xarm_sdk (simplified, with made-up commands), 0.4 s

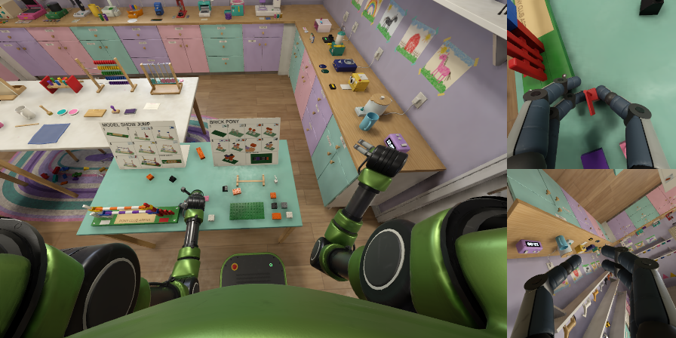R 515 -473 1155, 83 -12 -54, 37 85 38, 29, tips 0 -24 146, 12 22 147, -12 22 146. L 462 364 784, 11 67 -73, 87 -42 -25, 16, tips 0 15 146, 12 -23 147, -12 -12 147. Base. Head -2 58. Camera 101 -4 1694, 53 -2 -85, -4 -100 0
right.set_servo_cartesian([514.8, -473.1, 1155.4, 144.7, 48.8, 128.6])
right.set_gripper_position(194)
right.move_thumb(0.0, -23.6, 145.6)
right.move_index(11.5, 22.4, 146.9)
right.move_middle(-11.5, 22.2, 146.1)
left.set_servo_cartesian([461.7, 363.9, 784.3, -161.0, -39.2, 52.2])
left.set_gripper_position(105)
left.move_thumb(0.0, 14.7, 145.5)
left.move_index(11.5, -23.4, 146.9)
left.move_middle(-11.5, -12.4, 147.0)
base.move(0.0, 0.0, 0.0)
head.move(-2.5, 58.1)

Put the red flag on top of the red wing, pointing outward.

right.set_servo_cartesian([514.8, -473.0, 1155.5, 144.7, 48.7, 128.5])
right.set_gripper_position(191)
right.move_thumb(0.0, -24.3, 144.8)
right.move_index(11.5, 22.3, 146.9)
right.move_middle(-11.5, 22.5, 146.1)
left.set_servo_cartesian([461.3, 363.5, 812.0, -161.0, -39.2, 52.1])
left.set_gripper_position(6)
left.move_thumb(0.0, 7.9, 143.1)
left.move_index(11.5, -23.5, 146.8)
left.move_middle(-11.5, -2.7, 143.3)
base.move(0.1, 0.2, 0.0)
head.move(-2.6, 58.1)
